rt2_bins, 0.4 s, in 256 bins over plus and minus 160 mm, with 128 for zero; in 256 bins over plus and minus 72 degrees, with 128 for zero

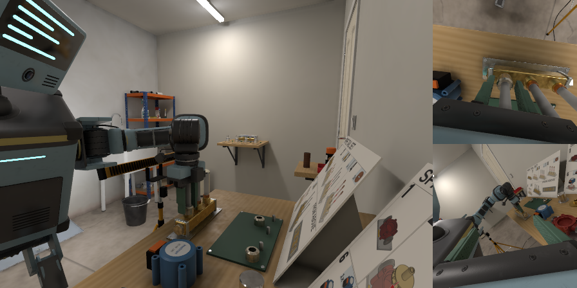R 425 -140 277, 0 100 -7, 92 -3 -39, 110. L 463 339 76, 0 0 -100, -17 99 0, 41. Camera 901 -47 324, -65 75 -13, 76 65 0

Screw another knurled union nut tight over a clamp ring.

0 128 128 128 128 128 128 0 128 129 171 128 128 157 160
